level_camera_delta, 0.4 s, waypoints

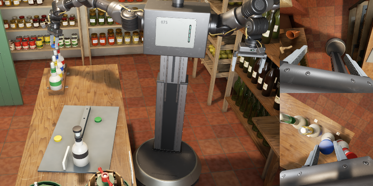R -600 919 1992, -16 97 -19, -77 0 64, 41. L 494 684 1230, 0 100 0, -99 0 15, 110. Base. Camera 1187, 0 55 83, 100 -1 0

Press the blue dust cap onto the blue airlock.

R500518501500500500488 L500500500 B500500500
